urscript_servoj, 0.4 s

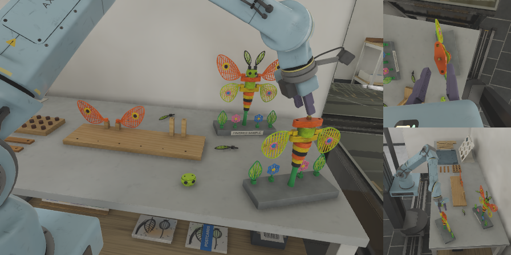R joints 15 46 -59 95 48 43 140, 430 -502 261, 19 -45 -87, -92 -38 -1, 33. Torso joints 585. Base. Camera -126 -317 464, 88 13 -45, 16 -99 4
servoj([0.2703, 0.8057, -1.0232, 1.6563, 0.8307, 0.7553, 2.4405])
rq_move(138)
set_torso([0.585])
set_base([0.000, 0.000, 0.0000])

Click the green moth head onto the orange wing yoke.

servoj([0.1439, 0.7595, -1.0639, 1.7910, 0.7900, 0.7633, 2.4771])
rq_move(120)
